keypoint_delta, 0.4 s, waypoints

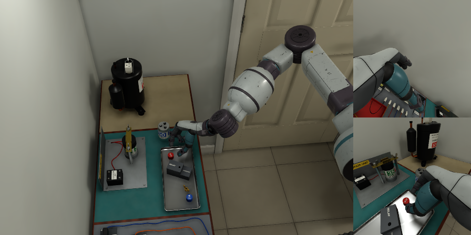R -15 1201 828, -44 84 -31, -57 0 82, 21, tips 21 29 154, 23 87 155, 9 54 93. L -2 835 147, -48 44 76, 79 -17 60, 119, tips 21 13 152, 30 -130 154, 6 -130 154. Base. Camera 1259, -1 77 63, 100 1 0

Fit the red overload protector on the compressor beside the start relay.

R482531490501499497496498504t500500500i500500500m500500500 L500500500 B500500500
